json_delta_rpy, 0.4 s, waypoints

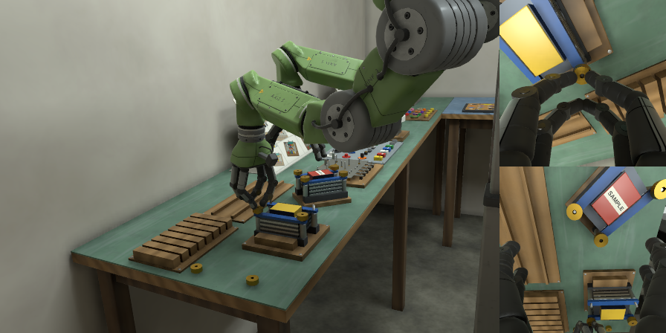R 416 -197 150, 0 0 -100, -100 0 0, 126, tips 18 -80 143, 18 80 143, -18 80 143, -18 -80 143. L 413 37 101, 8 -5 -100, 49 87 0, 8, tips 20 9 147, 18 -14 147, -18 -4 145, -18 5 145. Base. Camera -89 858 464, 50 -82 -28, -86 -50 -7

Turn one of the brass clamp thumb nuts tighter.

{"right": {"position": {"x": 0.6, "y": -0.4, "z": -0.3}, "rotation": {"roll": 0.0, "pitch": 0.1, "yaw": 0.0}, "thumb": {"thumb_x": 0.0, "thumb_y": 0.1, "thumb_z": 0.0}, "index": {"index_x": 0.0, "index_y": 0.0, "index_z": 0.1}, "middle": {"middle_x": 0.0, "middle_y": -0.6, "middle_z": 0.4}, "ring": {"ring_x": 0.0, "ring_y": 0.5, "ring_z": 0.6}}, "left": {"position": {"x": -13.4, "y": -10.1, "z": -2.8}, "rotation": {"roll": -0.3, "pitch": 0.0, "yaw": -54.1}, "grip": 0.00, "thumb": {"thumb_x": -1.3, "thumb_y": -25.6, "thumb_z": -14.8}, "index": {"index_x": 0.0, "index_y": 34.8, "index_z": -20.9}, "middle": {"middle_x": 0.0, "middle_y": 30.8, "middle_z": -20.8}, "ring": {"ring_x": 0.0, "ring_y": -30.7, "ring_z": -20.5}}, "base": {"forward": -0.1, "left": 0.0, "turn_left": 0.0}}
